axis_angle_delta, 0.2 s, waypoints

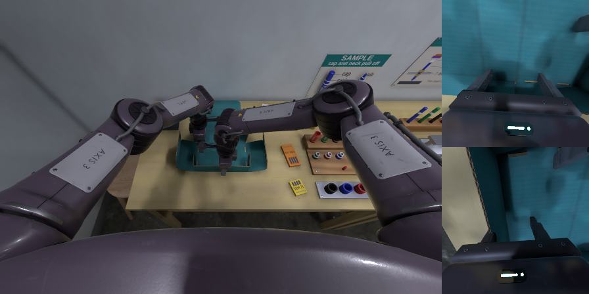R 466 -11 817, -1 5 -100, 100 -2 -1, 63. L 599 89 815, 0 0 -100, -100 1 0, 99. Base. Head 0 58. Camera 122 0 1526, 53 0 -85, 0 -100 0

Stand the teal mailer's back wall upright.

right position: 0.2 0.0 -0.9; rotation: 0.39 0.82 0.42 0.1; gripper: 6.2
left position: -0.1 0.0 -0.6; rotation: 0.18 0.16 -0.97 0.3; gripper: 10.0
base: 0.0 0.0 0.0
